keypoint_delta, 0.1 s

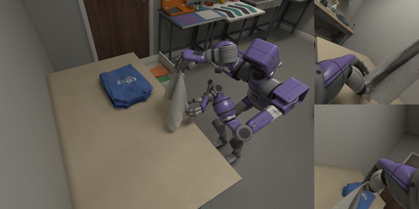R 110 501 693, -47 87 17, -82 -50 28, 0, tips 10 40 125, 19 49 125, 4 53 126, -13 47 122. L 183 753 689, -98 20 -8, -9 0 100, 34, tips 15 -22 125, 21 -71 125, 4 -72 125, -12 -72 122. Base. Camera 1697, 1 73 69, 100 -2 0

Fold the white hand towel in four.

R500500500504502499496497501t507525489i500486494m501491496r500500500 L500500501500500495500500504t500500499i500501500m500502500r500501500
